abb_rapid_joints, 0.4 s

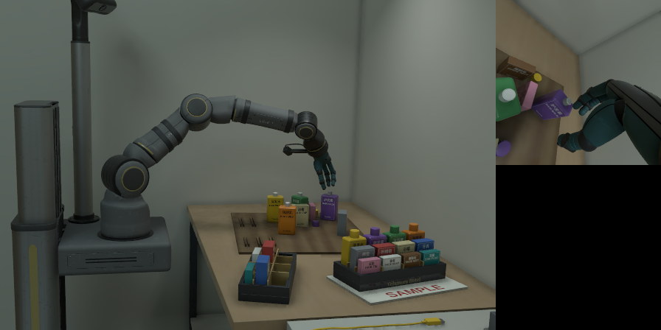R joints -24 45 -36 64 58 53 -79, 655 95 129, 19 -14 -97, 62 78 1, 42, tips 12 12 105, 18 66 105, 3 67 105. Torso joints 517. Base. Camera 70 -1605 470, 19 97 -16, 98 -19 2
MoveAbsJ [-23.5,44.8,-35.9,63.7,58.4,52.8,-79.1], vmax, fine, tool0;
g_MoveTo 41.6;
Set_thumb [12.1,12.3,104.8];
Set_index [17.6,66.4,105.4];
Set_middle [3.3,66.6,105.2];
Set_torso [517.1];
Set_base [0.0,0.0,0.0];

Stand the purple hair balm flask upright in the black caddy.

MoveAbsJ [-22.0,53.3,-33.1,51.3,58.5,53.6,-77.7], vmax, fine, tool0;
g_MoveTo 41.8;
Set_thumb [12.2,12.5,104.8];
Set_index [17.6,66.1,105.4];
Set_middle [3.3,66.1,105.1];
Set_base [0.0,0.1,0.0];
